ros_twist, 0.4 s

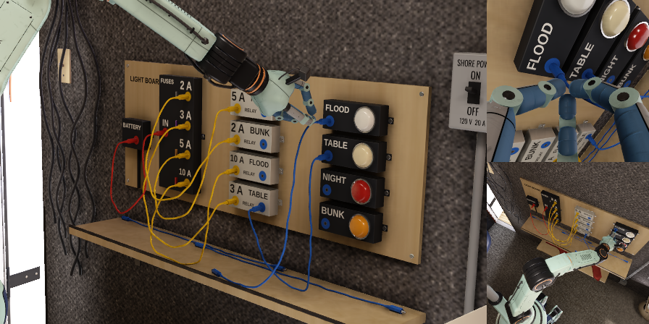R 655 -142 389, 88 8 -48, -47 -4 -88, 5, tips 0 -11 146, 8 5 145, -9 5 145. Base. Camera -320 -1475 583, 52 84 -18, 85 -52 2

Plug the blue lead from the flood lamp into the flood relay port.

twist: {linear: {x: -0.189, y: -0.008, z: -0.024}, angular: {x: 0.00, y: 0.00, z: 0.00}}
gripper: {position: 0.015}
thumb: {thumb_x: 0.000, thumb_y: 0.000, thumb_z: 0.000}
index: {index_x: -0.003, index_y: 0.000, index_z: 0.000}
middle: {middle_x: 0.000, middle_y: 0.000, middle_z: 0.000}
cmd_vel: {linear: {x: 0.000, y: 0.000}, angular: {z: 0.000}}
